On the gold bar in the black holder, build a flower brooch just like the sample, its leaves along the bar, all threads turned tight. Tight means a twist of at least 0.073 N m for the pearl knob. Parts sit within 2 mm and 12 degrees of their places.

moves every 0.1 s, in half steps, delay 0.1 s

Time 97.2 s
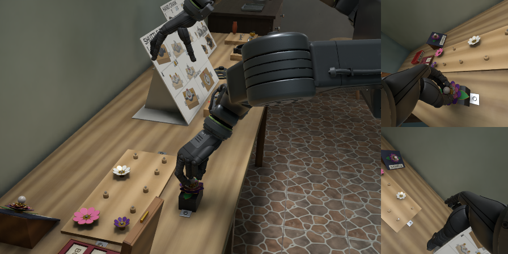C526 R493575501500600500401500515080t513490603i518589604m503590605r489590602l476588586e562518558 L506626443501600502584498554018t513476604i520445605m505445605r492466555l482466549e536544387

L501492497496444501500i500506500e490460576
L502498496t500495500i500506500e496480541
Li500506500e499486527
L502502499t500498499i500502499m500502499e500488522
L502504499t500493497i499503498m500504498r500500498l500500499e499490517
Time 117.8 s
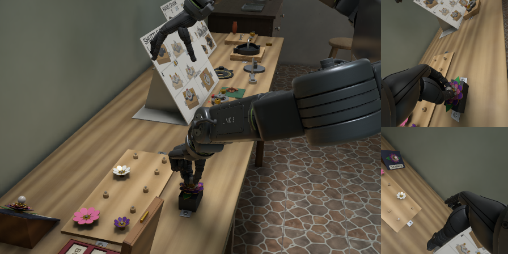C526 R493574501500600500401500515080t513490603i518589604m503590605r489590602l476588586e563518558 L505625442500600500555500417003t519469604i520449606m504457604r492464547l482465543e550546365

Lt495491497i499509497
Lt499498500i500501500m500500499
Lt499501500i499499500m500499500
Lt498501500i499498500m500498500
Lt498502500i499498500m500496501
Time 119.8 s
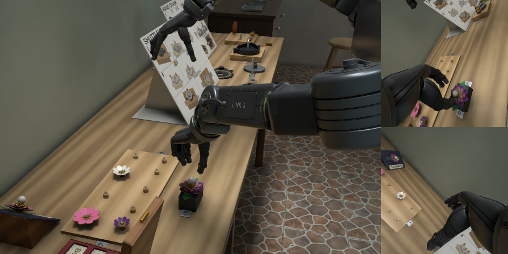C526 R493574501500600500401500515080t513490603i518589604m503590605r489590602l476588586e562518558 L506615441500600500565500424034t513484604i520437605m505437605r492466555l482467550e554545361

L518454476500462500500
L521456474500466500500
L521460474498472501500
L521468477498482501500
L515478483
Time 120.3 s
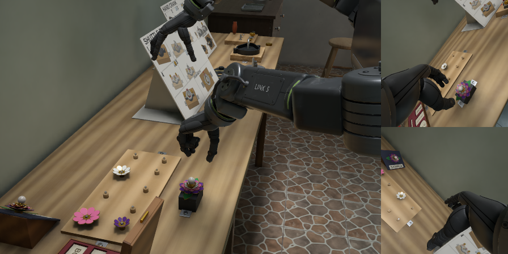C526 R493574501500600500401500515080t513490603i518589604m503590605r489590602l476588586e562518558 L510605435500600501583501444034t513484604i520437605m505437605r492466556l482467550e561544355

L509488489499496498500
L505494497
hold
L501498502500500500500
hold
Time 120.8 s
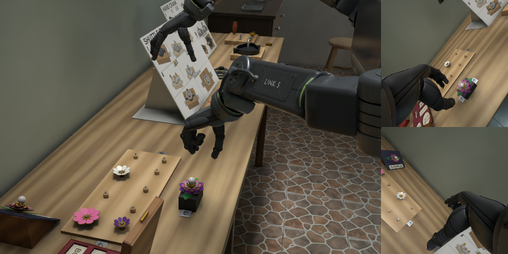C526 R493575501500600500401500515080t513490603i518589604m503590605r489590602l476588586e562518558 L511602433500600500585500448034t513484604i520437605m505437605r492466556l482467550e563544354

hold
hold
hold
hold
hold
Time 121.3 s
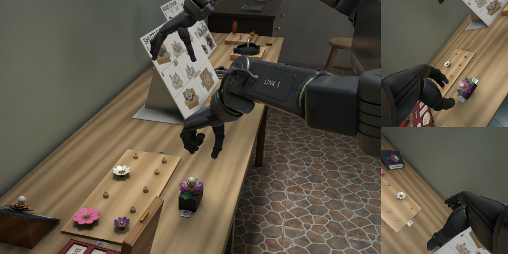C526 R493574501500600500401500515080t513490603i518589604m503590605r489590602l476588586e562518558 L511602433500600500585500448034t513484604i520437605m505437605r492466556l482467550e563544354

hold
hold
hold
hold
hold
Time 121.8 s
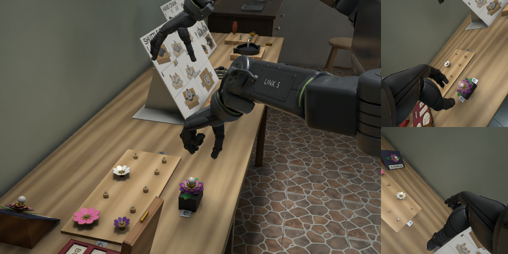C526 R493575501500600500401500515080t513490603i518589604m503590605r489590602l476588586e562518558 L511602433500600500585500448034t513484604i520437605m505437605r492466556l482467550e563544354

done
